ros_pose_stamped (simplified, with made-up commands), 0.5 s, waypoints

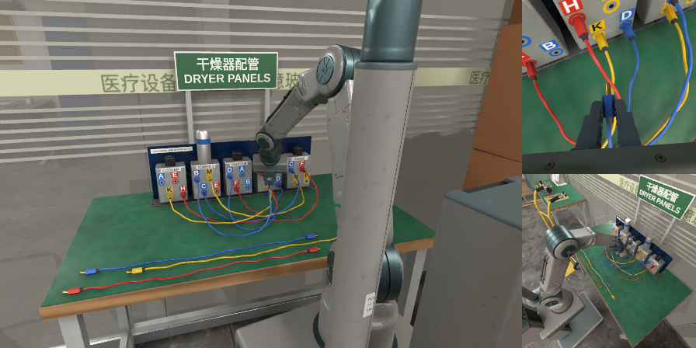R 629 -77 111, 45 -22 -87, -43 -90 0, 14. Camera -305 373 535, 85 -38 -36, -41 -91 1
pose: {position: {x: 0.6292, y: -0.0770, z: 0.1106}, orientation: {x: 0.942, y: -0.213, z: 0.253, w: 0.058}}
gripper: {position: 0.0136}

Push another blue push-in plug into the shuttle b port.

pose: {position: {x: 0.7065, y: -0.0425, z: 0.0588}, orientation: {x: 0.962, y: -0.071, z: 0.262, w: 0.018}}
gripper: {position: 0.0000}
